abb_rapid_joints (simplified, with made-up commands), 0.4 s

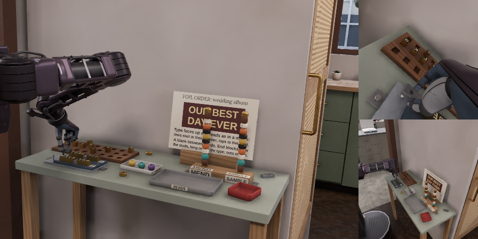R joints 94 8 -118 114 -137 73 -68, 435 77 43, 0 0 -100, 99 17 0, 6, tips 13 26 104, 13 53 106, 6 37 54, -9 36 48, -18 35 44. Torso joints 642. Base. Camera -541 -975 462, 83 51 -21, 53 -85 5
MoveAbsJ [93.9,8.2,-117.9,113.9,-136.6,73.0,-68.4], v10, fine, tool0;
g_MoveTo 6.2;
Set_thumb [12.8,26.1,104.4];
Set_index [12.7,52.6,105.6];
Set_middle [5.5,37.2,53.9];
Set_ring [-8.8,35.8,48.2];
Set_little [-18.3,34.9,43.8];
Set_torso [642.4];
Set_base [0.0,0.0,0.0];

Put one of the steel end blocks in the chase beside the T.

MoveAbsJ [93.3,8.1,-118.2,113.5,-137.2,72.8,-68.3], v20, fine, tool0;
g_MoveTo 0.0;
Set_thumb [13.8,30.1,103.4];
Set_index [13.0,48.9,104.8];
Set_middle [5.6,37.1,57.2];
Set_ring [-8.8,34.8,50.2];
Set_little [-17.3,33.7,46.0];
